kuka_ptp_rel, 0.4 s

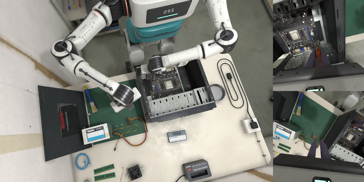R joints 103 52 -95 95 98 -94 24, 485 -281 983, 0 0 -100, -34 94 0, 16. L joints 95 -7 -107 89 -73 72 85, 301 -105 853, -18 0 -98, -11 -99 2, 20. Torso joints 347. Base. Camera 609 -260 1802, -22 5 -97, 25 97 -1

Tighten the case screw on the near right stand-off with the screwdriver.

L: PTP_REL {A1 0.11, A2 -0.01, A3 0.12, A4 0.03, A5 0.10, A6 0.10, A7 0.04}
L: GRIP(0.0)
